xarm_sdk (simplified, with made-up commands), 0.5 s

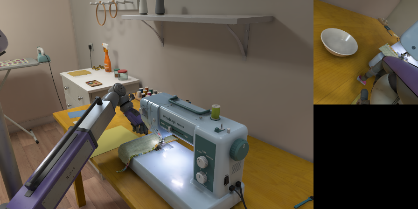R 382 505 21, 2 3 -100, 84 -54 1, 9, tips 17 30 104, 22 71 124, 6 36 87, -9 32 78, -18 33 70. Camera 467 -530 579, -1 93 -37, 100 0 -2
arm.set_servo_cartesian([381.5, 505.2, 21.2, 179.7, -2.0, 57.2])
arm.set_gripper_position(78)
arm.move_thumb(17.1, 30.2, 104.0)
arm.move_index(21.6, 71.3, 123.7)
arm.move_middle(6.4, 36.1, 86.8)
arm.move_ring(-8.8, 31.7, 78.1)
arm.move_little(-18.3, 32.5, 70.0)

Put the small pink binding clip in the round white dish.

arm.set_servo_cartesian([384.1, 509.6, 23.0, 179.9, -2.1, 57.2])
arm.set_gripper_position(77)
arm.move_thumb(17.2, 30.3, 103.9)
arm.move_index(21.9, 71.9, 124.1)
arm.move_middle(6.3, 35.9, 86.0)
arm.move_ring(-8.8, 30.9, 76.7)
arm.move_little(-17.9, 32.3, 70.8)
